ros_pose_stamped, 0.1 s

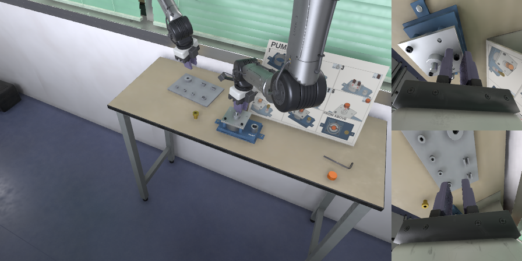R -113 -219 148, -26 3 -97, -97 0 26, 20. L -96 59 77, 0 0 -100, -98 21 0, 16. Base. Camera 624 460 798, -51 -45 -73, -66 75 0
right_pose: {position: {x: -0.1133, y: -0.2193, z: 0.1484}, orientation: {x: 0.701, y: -0.701, z: -0.102, w: 0.081}}
right_gripper: {position: 0.0202}
left_pose: {position: {x: -0.0964, y: 0.0585, z: 0.0774}, orientation: {x: -0.629, y: 0.778, z: 0.001, w: 0.002}}
left_gripper: {position: 0.0165}
base: {forward: 0.0000, left: 0.0000, turn_left: 0.000}

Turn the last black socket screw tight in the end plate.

left_pose: {position: {x: -0.0964, y: 0.0585, z: 0.0874}, orientation: {x: -0.707, y: 0.708, z: 0.001, w: 0.001}}
